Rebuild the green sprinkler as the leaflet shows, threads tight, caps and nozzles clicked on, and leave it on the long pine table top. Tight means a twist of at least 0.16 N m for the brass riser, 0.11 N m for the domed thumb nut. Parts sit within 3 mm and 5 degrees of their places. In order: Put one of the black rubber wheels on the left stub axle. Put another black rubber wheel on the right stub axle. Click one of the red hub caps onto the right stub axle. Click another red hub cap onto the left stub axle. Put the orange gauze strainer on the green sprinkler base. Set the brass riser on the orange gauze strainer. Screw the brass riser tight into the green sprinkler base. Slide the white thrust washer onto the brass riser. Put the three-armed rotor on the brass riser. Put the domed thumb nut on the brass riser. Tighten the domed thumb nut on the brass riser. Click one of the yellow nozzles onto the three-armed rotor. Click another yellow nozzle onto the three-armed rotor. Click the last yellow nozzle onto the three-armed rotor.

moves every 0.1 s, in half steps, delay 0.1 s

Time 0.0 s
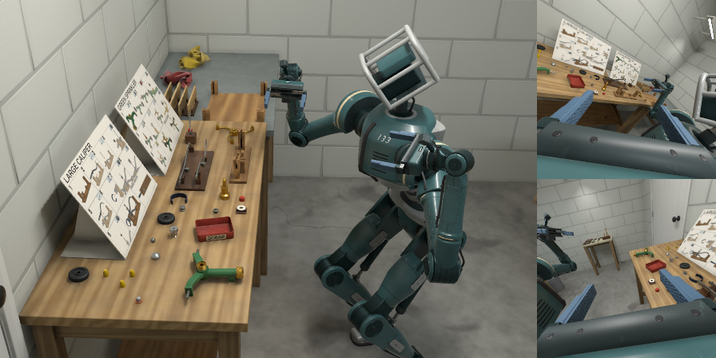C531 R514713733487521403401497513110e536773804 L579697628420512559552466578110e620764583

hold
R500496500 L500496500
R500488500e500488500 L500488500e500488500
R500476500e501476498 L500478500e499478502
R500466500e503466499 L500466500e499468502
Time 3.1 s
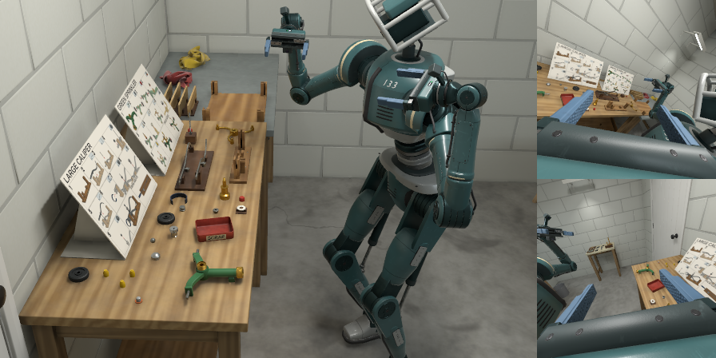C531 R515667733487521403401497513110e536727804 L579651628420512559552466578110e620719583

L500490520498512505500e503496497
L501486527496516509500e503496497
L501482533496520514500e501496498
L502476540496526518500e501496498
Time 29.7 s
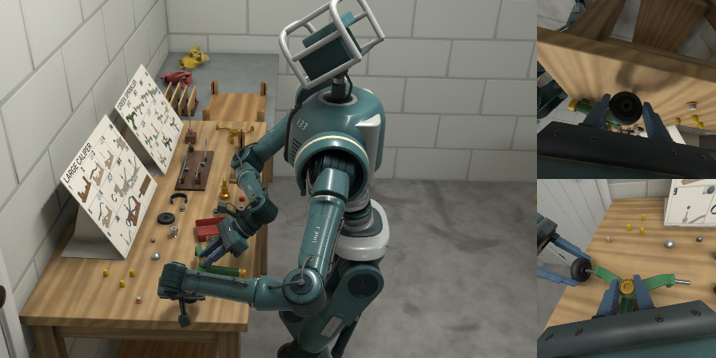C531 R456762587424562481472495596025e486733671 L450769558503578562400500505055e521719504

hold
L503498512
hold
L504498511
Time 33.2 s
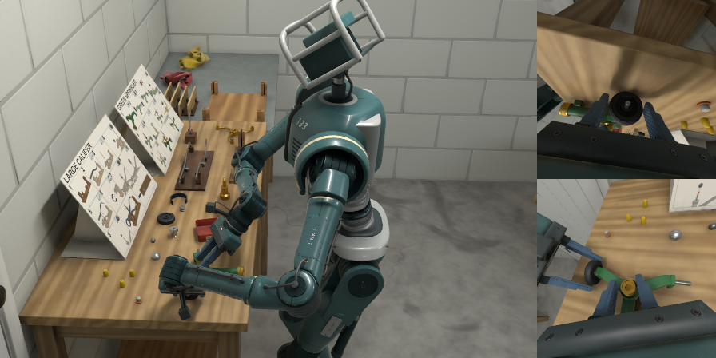C531 R453765587434571475471506596037e486734674 L449773565503581559400500506065e518723507

hold
hold
R501500503 L499498497
R501488503 L500492489
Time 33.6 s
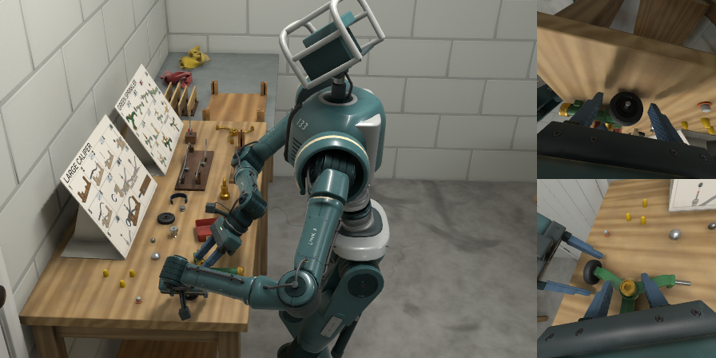C531 R453765587434571476471506596050e486734674 L449773564503581559400500506078e518723507

R499474502 L499482482
R495458507 L499466473
R490448517502500501505 L498450471499502502500
R480460539502498501500 L495440476492510508500
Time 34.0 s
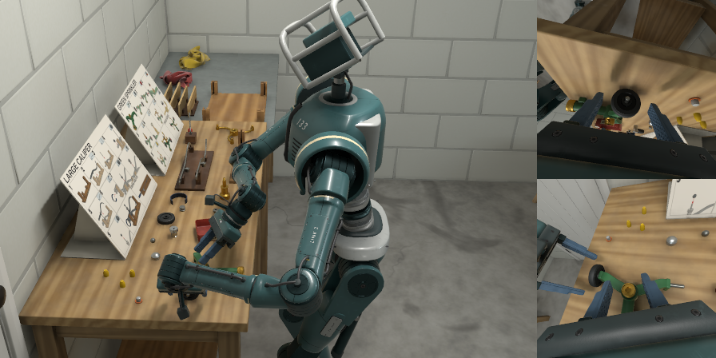C531 R453758588434571476471506596050e484732675 L449767560503581559400500506078e519720505

R470478559502498501509e489496559 L492440483485518515500
R458496575502498501500 L486450492475528526500
R454510585502496501506 L481460498467538536500
R451516590502496501500 L478468501461542539500
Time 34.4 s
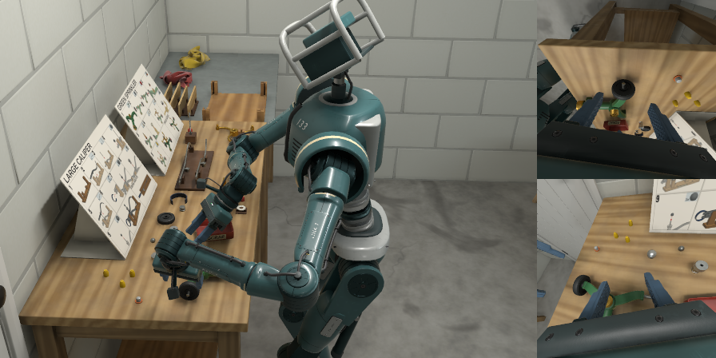C531 R445754602434571476469504595065e482730686 L447755557499589546404486524078e517714503

R451516590502496501506 L475472502458544541500
R452516588502496501500 L474470504457546542500
R453518591502496501506 L472468503459546543500
R453518591502496501500 L472466505459546543500
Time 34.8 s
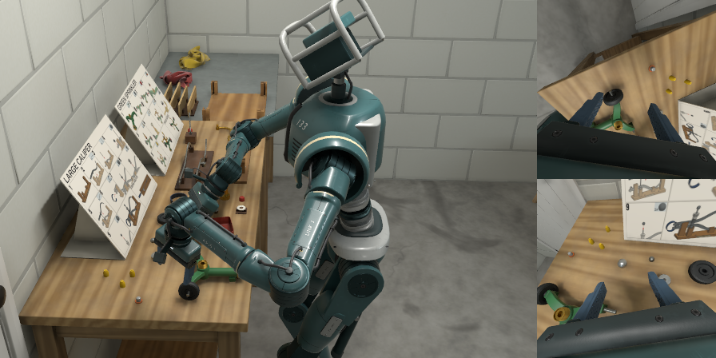C531 R435758623434571474466502594077e484728708 L441748557480596519426472561078e512712504

R451516590502496501506 L472466505459548543500
R451516590502496501500 L473466508459546543500
R451518590502496501504 L473464508457546542500
R458522580 L474464508461544539500
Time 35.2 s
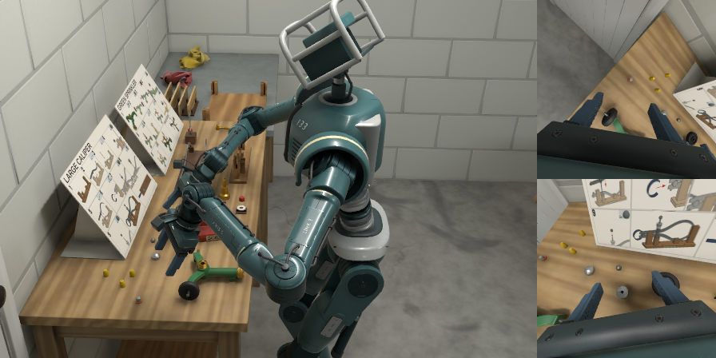C531 R424761643434570473463501593088e489722725 L435741559452588501463479590078e510710504

R465526563502498501500 L476466509464540537500
R477528542 L482474507472532529500
R487528525e512508507 L487482505482522521500
R495524511e509512500 L495492502491510511500
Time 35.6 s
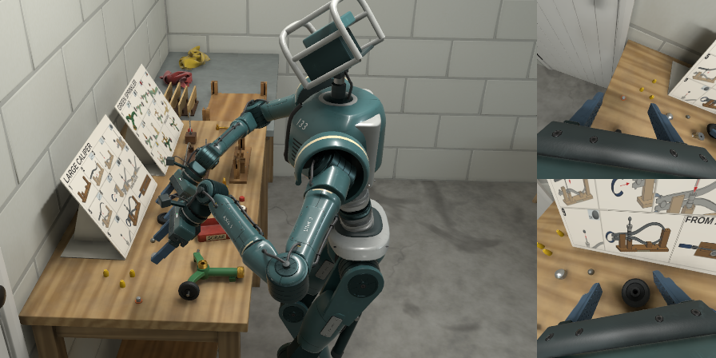C531 R418767656434570473462500592089e494719733 L430734560432573497493498600078e511708503

R499514502e503506497 L499498502
Re501502498 L500500500500500500500
hold
L500500500
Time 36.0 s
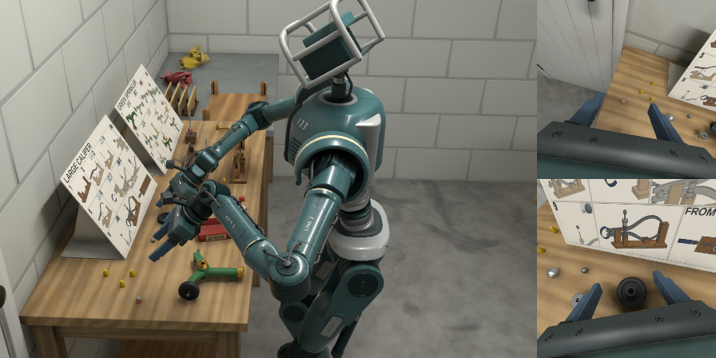C531 R417770656434570473462500592089e495721733 L430733560429571497496500600078e512708502

hold
R500502500500500500495
R503508503
R505518509500500500487
R503524508
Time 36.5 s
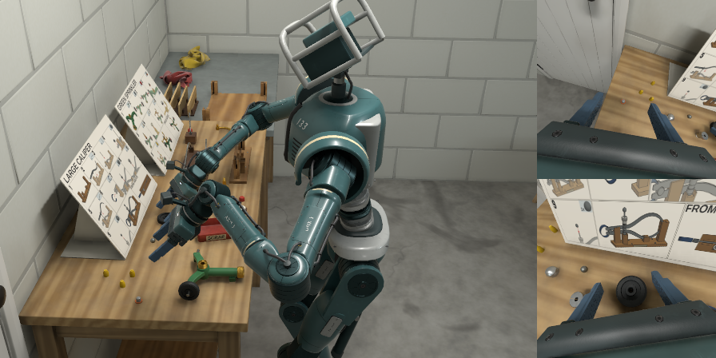C531 R418771657434570473462500592079e495721733 L430733560429571497496500600078e512708502

R502526505
R502518501
R500508500
R500502500
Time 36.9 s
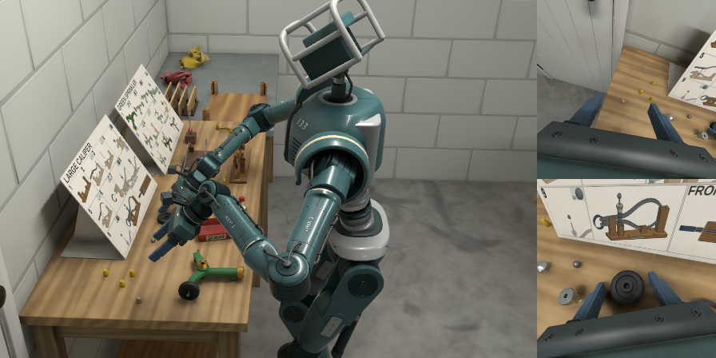C531 R418775658434570473462500592073e496723733 L430733561429571497496500600078e512708502

hold
R500500500501500498472
hold
R500500500500500500500
hold
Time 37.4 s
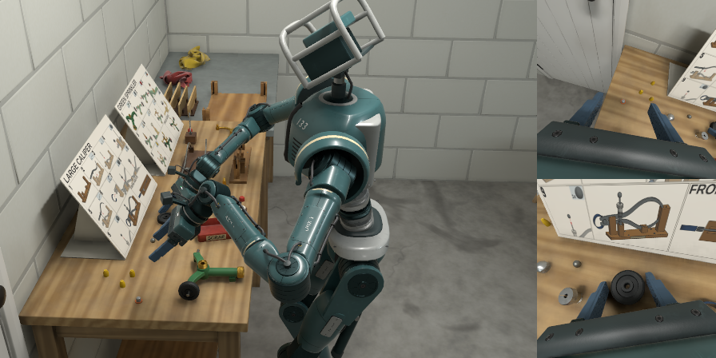C531 R418775658435571473462500592060e496723733 L430733560429571497496500600078e512708502

hold
hold
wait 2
R499496502 L505508493500496500500
R500488500 L513518486498490499500
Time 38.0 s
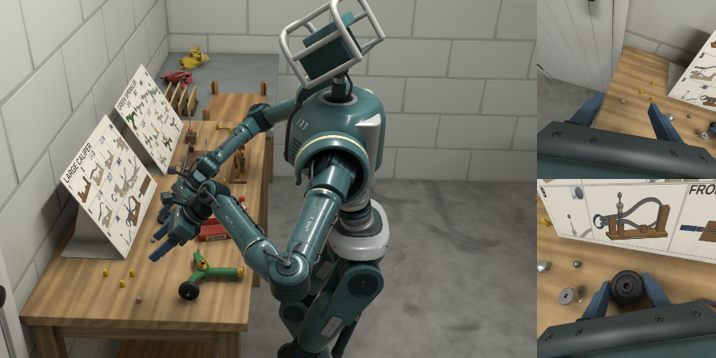C531 R418775658435571473462500592055e496723733 L430734560429571497495500600078e512708502

R501472498498500499500 L527532475495482496500
R502458495497504497500 L535542465493476495500
R509450484491512491500 L534542467493476497500
R517446471482522486500 L530538472495478496500
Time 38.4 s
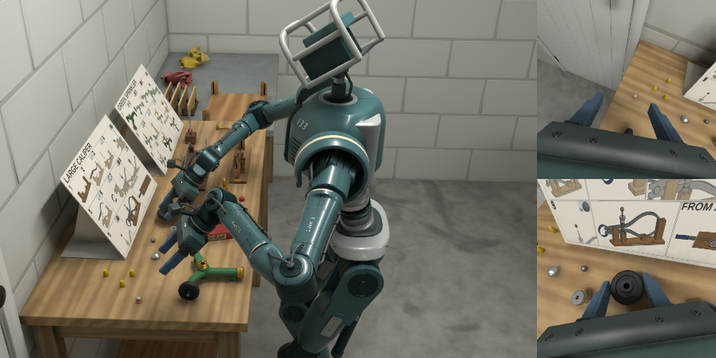C531 R419768657435571473464503593055e495721734 L436741554433572484481504598078e515708502

R525452454473534477500 L520526480497486497500
R532462442465544469500 L511514490498492499500
R537470436462550468500
R538472434460552467500
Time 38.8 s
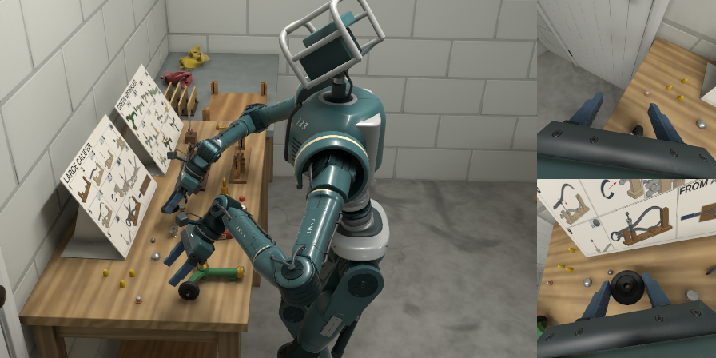C531 R425759646442577473494529596055e492722729 L440746551436573476472507596078e516709501

R537474431461550465500
R537476431461550465500
R536478433460550467500
R539480432460550467500
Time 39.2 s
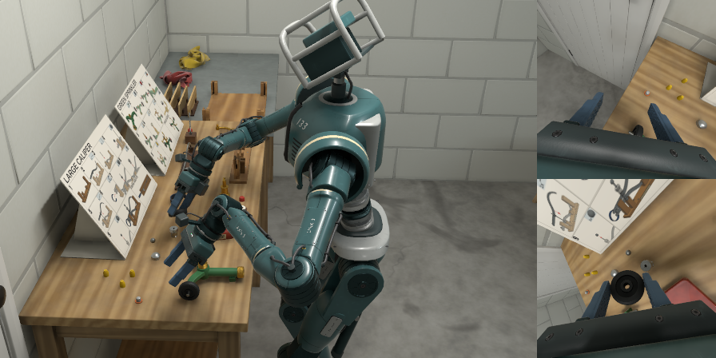C531 R433753631452582469540552576055e488729716 L440746551436573476472507596078e516710501

R539480432461552465500
R537482431461550465500e514542428
R536484428458550466500e522544426
R535486430460552467500
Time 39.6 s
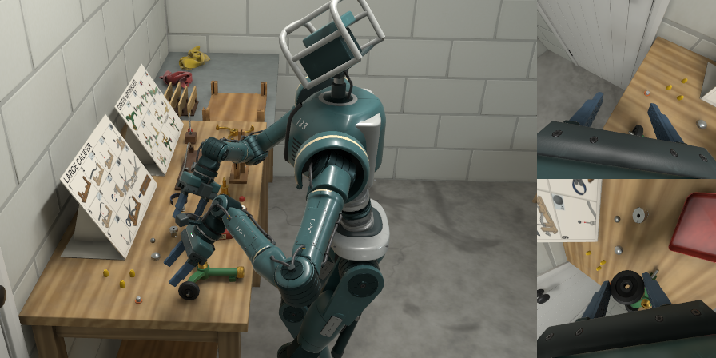C531 R442749615460583460577554535055e489737700 L440746551436573476472507596078e516710501

R536488433460550467500
R537488431458550466500
R535490430460550467500
R533492431460550467500
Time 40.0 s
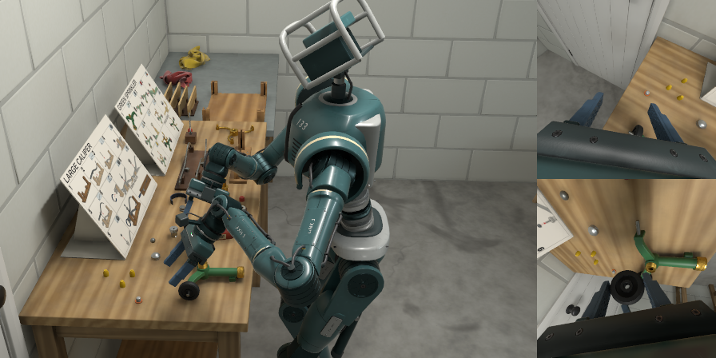C531 R450747600463578450593535487055e496746685 L440746551436573476472507596078e516710501

R530494437464546469500
R526496446468540473500e543516453
R520498459476530481500e520508478
R513500475484518486500e501500498
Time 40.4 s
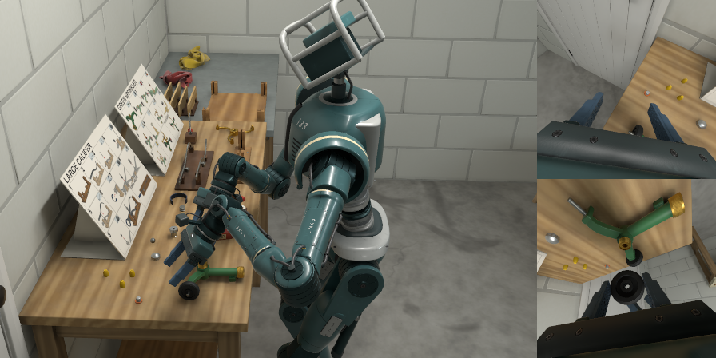C531 R456746587462572442587506450055e507751671 L440746551436573476472507596078e516710501

R507500488492508494500e497498503
Re499500502
R502500501500500500500
hold
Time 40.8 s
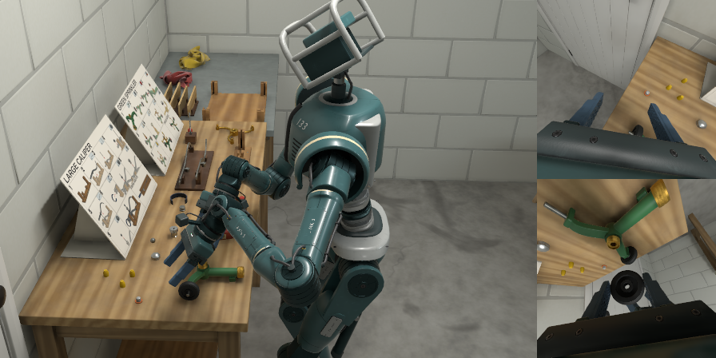C531 R457746584461571441584500445055e507751671 L440746551436573476472507596078e516710501

hold
Re487494510
Re478490516
hold
hold
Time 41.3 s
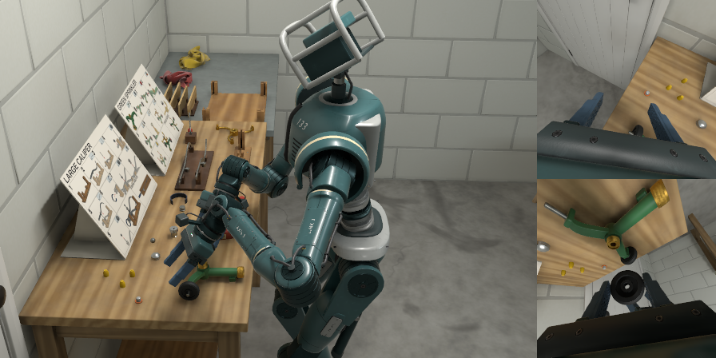C531 R457746584461571441584500445055e504750673 L440746551436573476472507596078e516710501

hold
B499499500
B498494500
B496488500
B494481500
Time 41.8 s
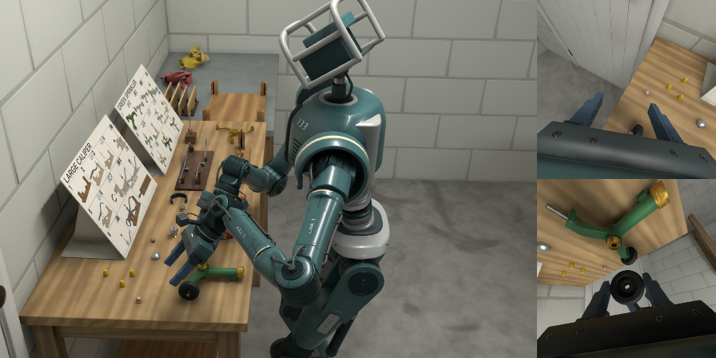C531 R458746585461571441584500445055e504750674 L440746551436573476472506596078e517710502

B491476500
B490472501
B489469501
B489467500
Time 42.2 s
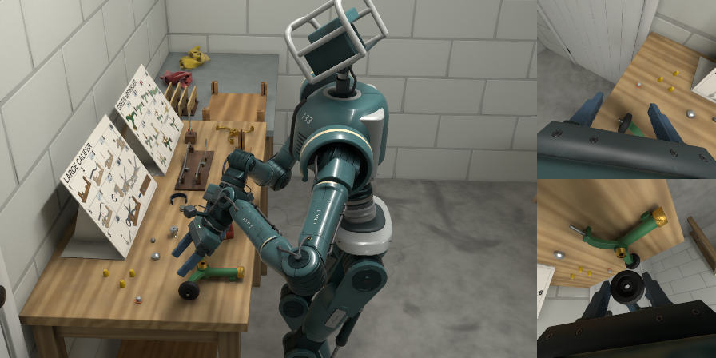C531 R462746595461571441584500445055e508750684 L444746562436573476472506596078e521710512

B488467500
R500500500 B488468500
B489470501
B491474501
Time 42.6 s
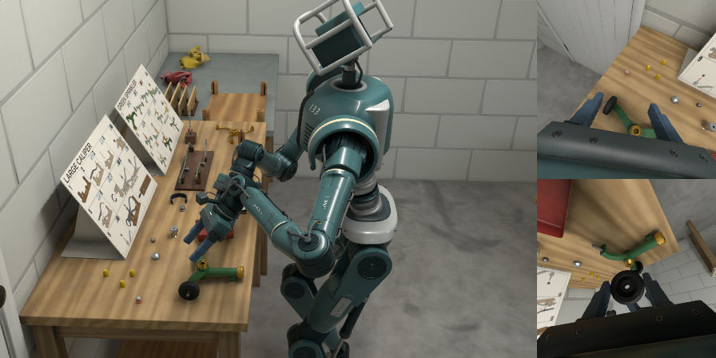C531 R468746610461571441584500445055e514750698 L450746576436573476471507596078e527710527

B493479500
B495484500
B497490500
hold
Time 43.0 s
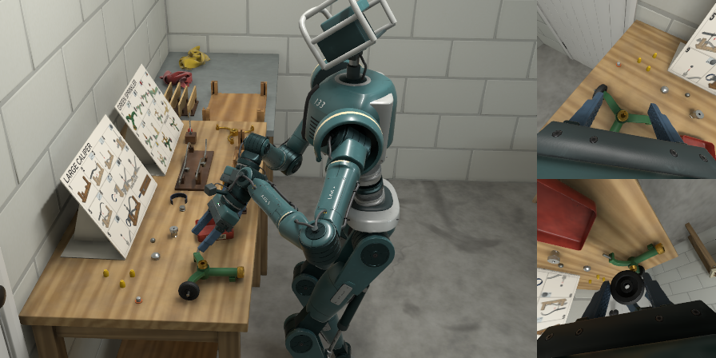C531 R471746619461571441584500445055e518750708 L454746586436573476471507596078e531710537

hold
hold
hold
hold
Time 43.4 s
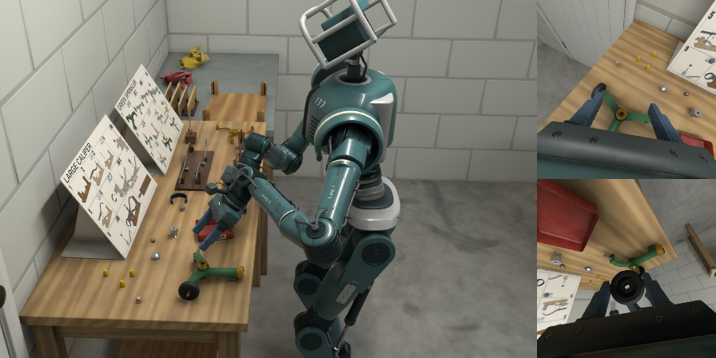C531 R472746620461571441584500445055e518750709 L454746586436573476471506596078e531710537

hold
R500502500 L500502500500500500489
R502510501 L500510500
R502520501 L503518499500500500481
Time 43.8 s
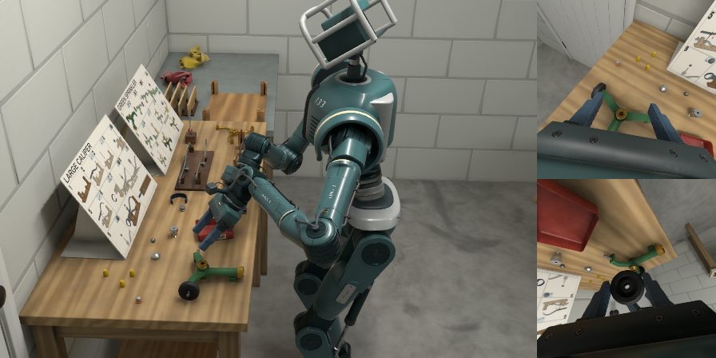C531 R472746620461571441584500445055e518750709 L454746586436573476471507596075e531710537

R503524499500502500500 L503528497
R503524499 L502534496
R502518501 L500528500500502500500
R502510501 L500518500
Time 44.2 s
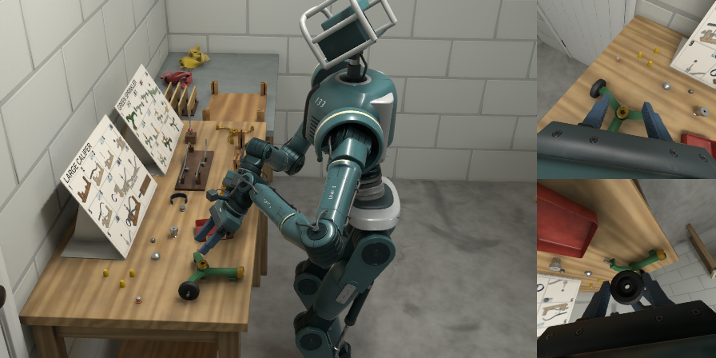C531 R472751620461571441583500445055e521751710 L455752586436573476471507596056e532711537

R500504500 L500508500
hold
hold
L500500500
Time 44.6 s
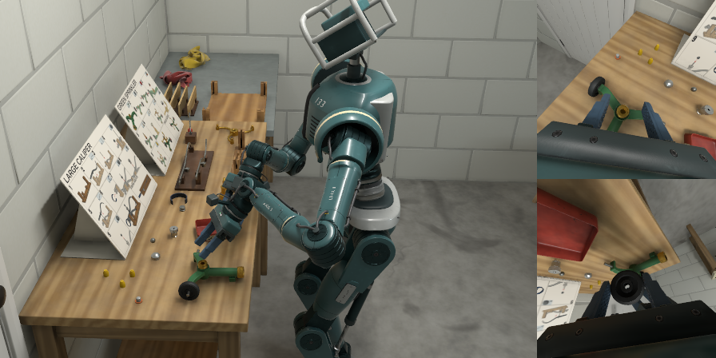C531 R472752620461571441583500445055e521752711 L455754586436573476472507596056e533711537

L500502500
L501512498500498500500
L499524497501496498489
L499538497500496500500
L501546498500496500488
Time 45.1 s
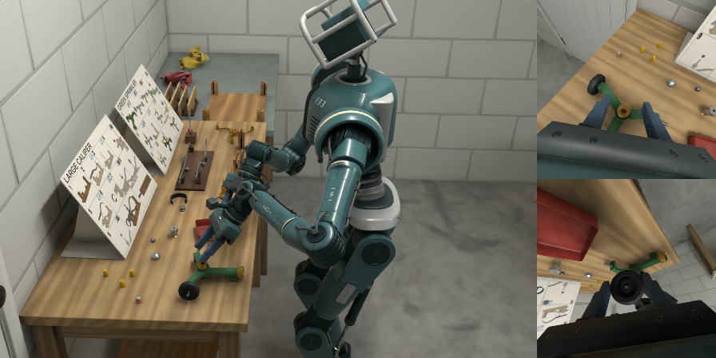C531 R472752620461571441583500445055e521752711 L454758586436573475470507595050e533713538

L500538500
L500524500
L500512500
hold
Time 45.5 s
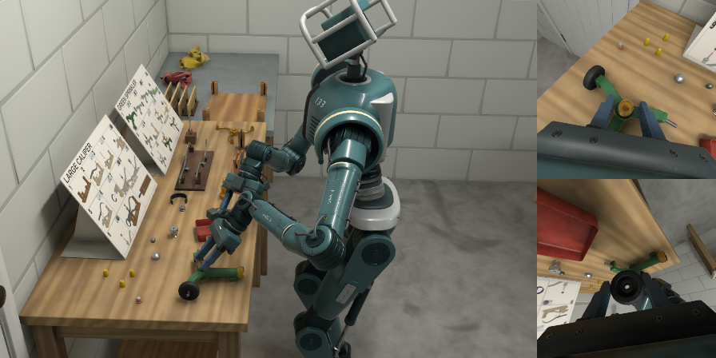C531 R472752620461571441583500445055e521752711 L455766585437573474469507595042e533716539

hold
L500500500500500500470
hold
hold
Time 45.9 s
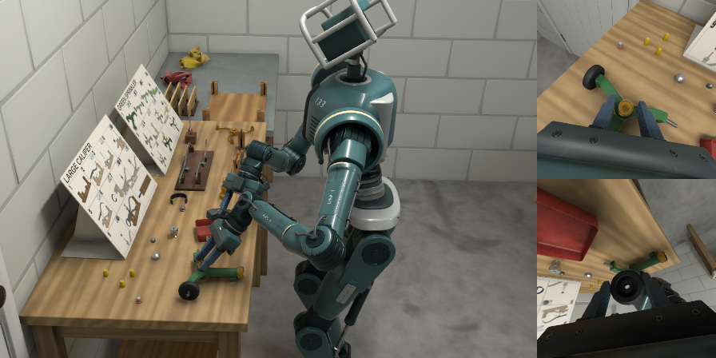C531 R472752620461571441583500445055e521752711 L455766585437573474469507595034e533716539

hold
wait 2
L502498501
L503496499502500505500
L504492500505500509500
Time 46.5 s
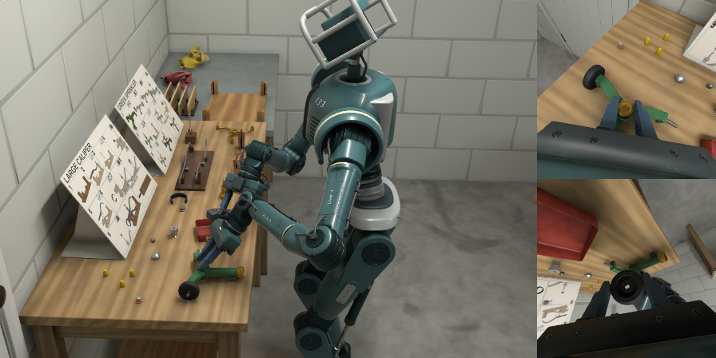C531 R472752620461571441583500445055e521752711 L455766585437573474469507595025e533716539

L507486499507502514500
L510484498506504516500
L507484499505514513500
L504486500503524508500
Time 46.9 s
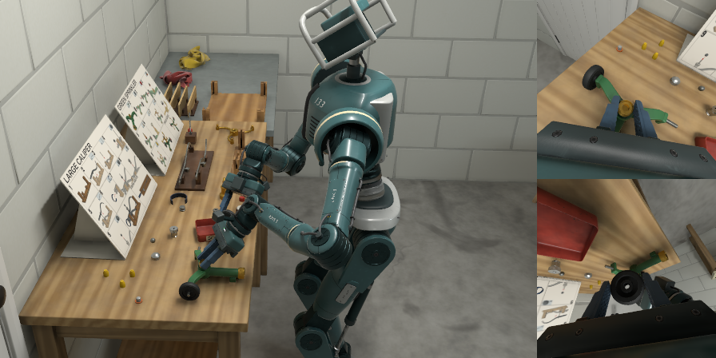C531 R472752620461571441583500445055e521752711 L456765585430568478470500595025e537713537

L502490501500532504500
L502492501497536503500
L502492501497536501500
L502490501499536502500
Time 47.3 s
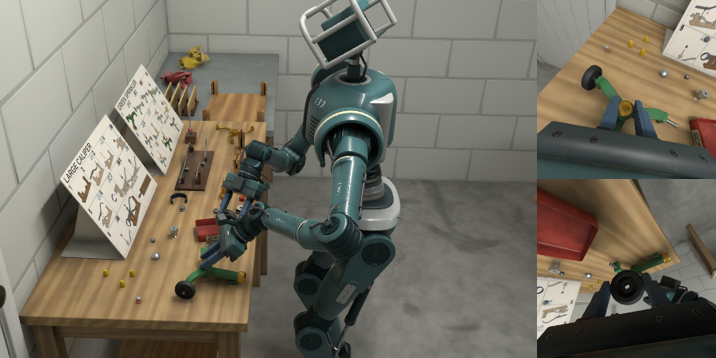C531 R472752620461571441583500445055e521752711 L457764585426567496492497600025e542702532

L502492501499536502500
L501494503496532500500
L498498504491522496500
L495502507487512494500
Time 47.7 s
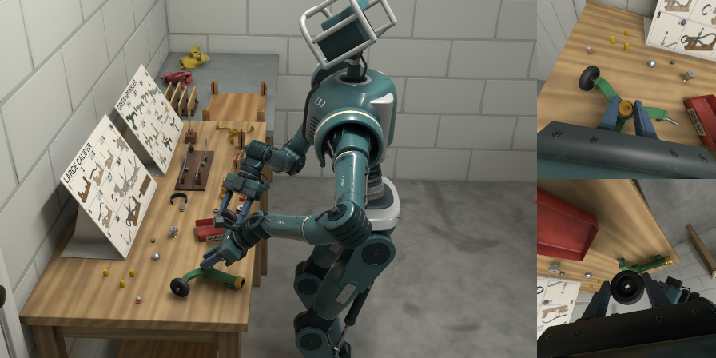C531 R472752620461571441583500445055e521752711 L457764586427567515518498598025e545693531

L495504507487506494500
L495504507490502493500
L497502503
L499502502498500499500
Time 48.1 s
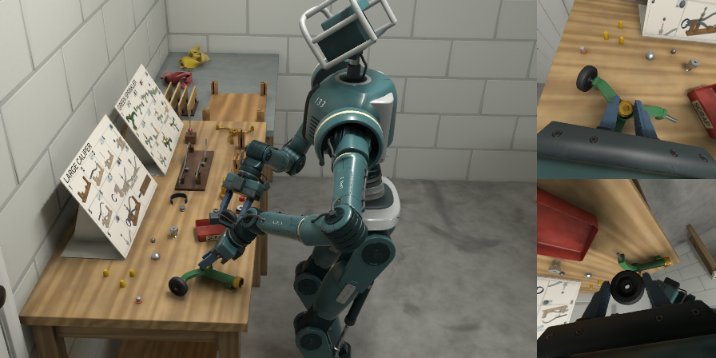C531 R472752620461571441583500445055e521752711 L456765587432573512523506597025e543697531

hold
hold
R497506503500496500500
R491510505500492500500
R487512505500490500500
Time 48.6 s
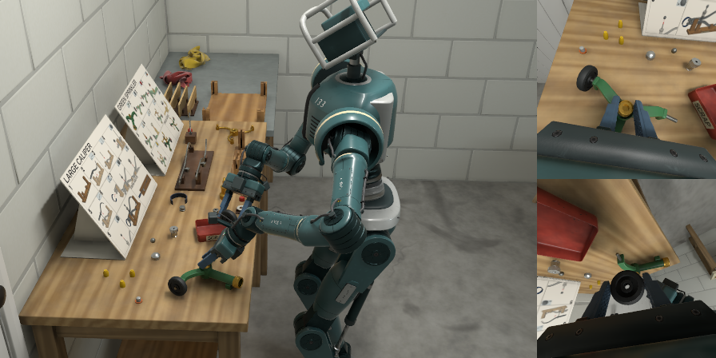C531 R472753620462571441584500446055e521752711 L456765587433573512523506597025e542698531

R487514505500490500500
R489512504500492500500
R495506502500494500500
R497502501
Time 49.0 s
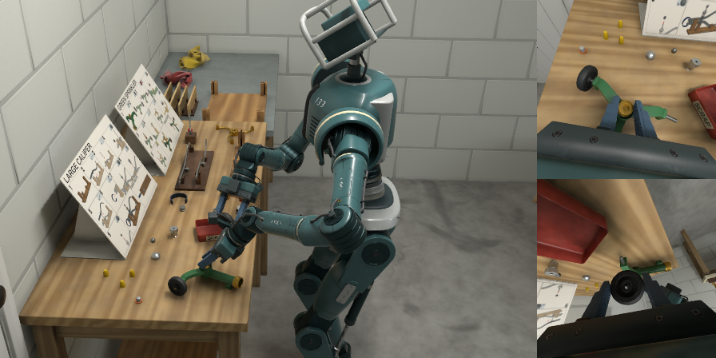C531 R469756621466571438588500452055e519751714 L456765587433573512523506597025e542698531

hold
hold
R498508499
R497520497
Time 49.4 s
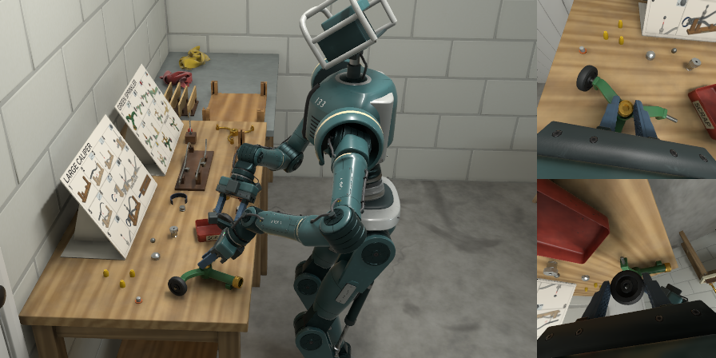C531 R469756621467571438588500453055e519751715 L456765587433573512523506597025e542698531

R497534497
R496544494
R494546493
R494540493
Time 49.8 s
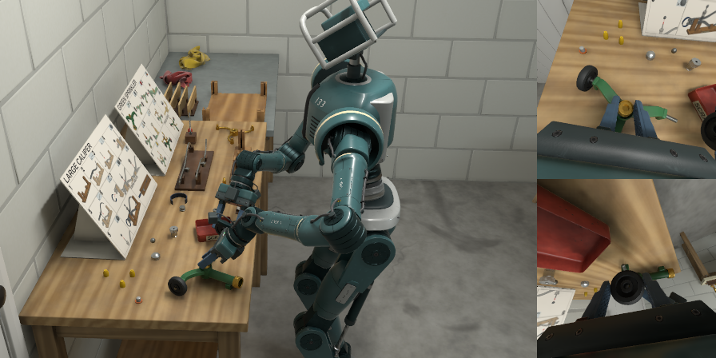C531 R468763620467571438588500453055e521752715 L456765587433573512523506597025e542698531

R494528493497500501500
R496516494
R499508497500500500500
R501502498
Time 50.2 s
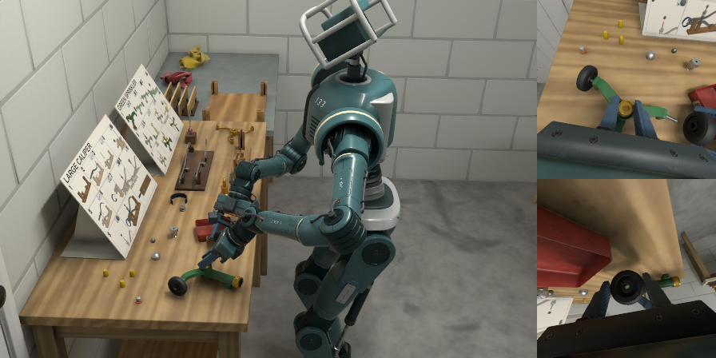C531 R467770619466570437588500453055e522753715 L456765587433573512523506597025e542698531

hold
R500500500 L500500500500500500500
L503496497504500506500
L504492495509500510500
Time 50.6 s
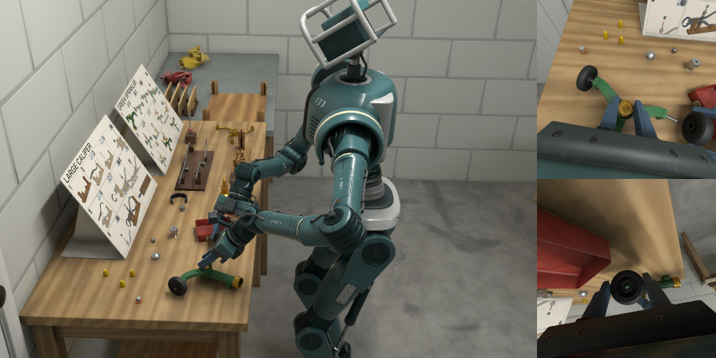C531 R467770619466570437588500453055e522753715 L456765587432572512523506597025e542698531

L508484492514500513500
L510478493515500515500
L509478495511500514500
L506482496509500510500
